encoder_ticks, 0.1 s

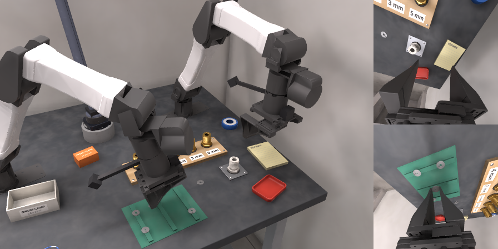R joints 37 32 79 58 81 -36, 396 -44 50, 6 24 -97, -96 26 1, 17. L joints 1 27 73 82 90 0, 397 294 113, -5 0 -100, 1 100 0, 75. Camera 860 -291 607, -67 50 -55, 61 80 -1
2472,2408,2950,2705,2970,1633,17,2057,2358,2880,2985,3070,2053,75

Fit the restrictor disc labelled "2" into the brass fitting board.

2501,2390,2892,2760,2999,1734,15,2057,2358,2880,2985,3070,2053,75
